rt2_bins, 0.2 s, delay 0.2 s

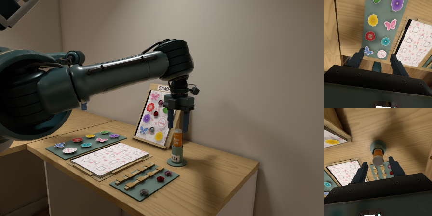R 567 -226 143, 1 0 -100, -1 -100 0, 58. L 419 206 182, 0 0 -100, -1 -100 0, 72. Base. Camera -149 -717 419, 76 61 -23, 63 -78 2

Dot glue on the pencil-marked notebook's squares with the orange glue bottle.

0 128 128 119 128 128 128 120 128 128 128 128 128 128 88 128 128 128
